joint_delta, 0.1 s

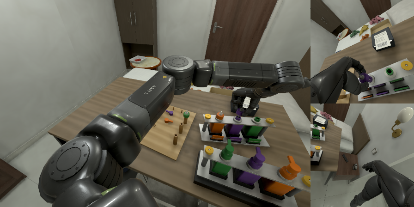R joints 15 119 15 121 108 -67 38, 365 -335 1190, 0 0 -100, 100 0 0, 96, tips 15 -12 123, 21 106 124, 4 106 125, -13 107 122, -28 104 102. L joints 101 23 -97 70 68 -98 101, 605 197 1009, -8 -5 -100, -54 -84 9, 26, tips 15 -25 125, 23 -66 125, 7 -66 125, -10 -43 56, -22 -42 51. Torso joints 294. Base. Head 54 37. Camera 63 69 1397, 44 65 -62, 81 -59 -3

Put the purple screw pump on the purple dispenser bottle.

R500499499500500500499500t500500500 L482506506494503517497484t501491498i499503499m500505498r500500500l500500500 B500500500
